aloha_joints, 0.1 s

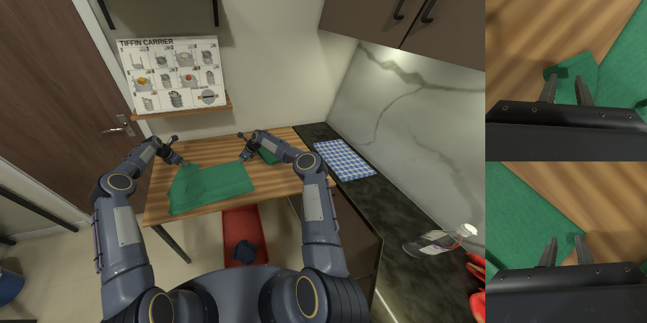R joints 9 76 36 41 -35 55 -46, 725 -77 48, 24 42 -87, 84 -54 -3, 30. L joints 19 72 26 34 -21 60 -57, 738 250 48, 30 -37 -88, -74 -67 3, 30. Torso joints 548. Base. Head -7 46. Camera 55 -9 723, 69 -8 -72, -12 -99 0
[0.333, 1.261, 0.462, 0.593, -0.368, 1.045, -0.990, 0.27, 0.161, 1.327, 0.628, 0.717, -0.610, 0.965, -0.801, 0.27, 0.548, 0.000, 0.000, 0.000, -0.120, 0.798]

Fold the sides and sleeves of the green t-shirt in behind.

[0.303, 1.369, 0.499, 0.383, -0.354, 1.139, -1.132, 0.27, 0.156, 1.381, 0.659, 0.632, -0.599, 0.976, -0.900, 0.27, 0.548, 0.000, 0.000, 0.000, -0.120, 0.798]
